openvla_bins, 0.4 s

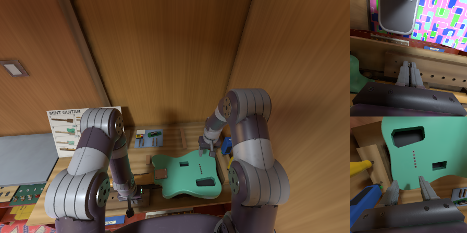R 164 191 786, 0 71 70, -99 7 -7, 54. L -194 403 720, 0 72 70, -100 6 -7, 8. Base. Camera 845, 0 -72 -70

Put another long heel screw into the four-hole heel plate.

128 128 128 128 128 128 146 128 115 115 128 128 128 0 128 128 128
